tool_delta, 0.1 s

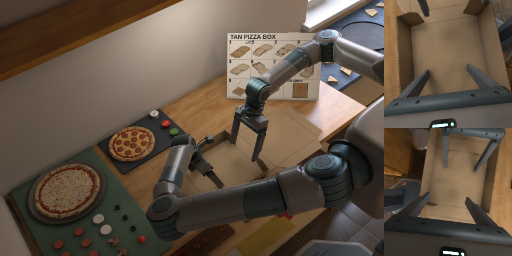R 98 1183 1038, -21 96 -20, -58 5 81, 114. L -39 1261 985, 30 93 22, 58 0 -81, 120. Base. Camera 1279, -6 71 70, 100 9 0

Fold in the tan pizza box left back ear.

R522444526504509501506 L498502511500500500501 B500500500
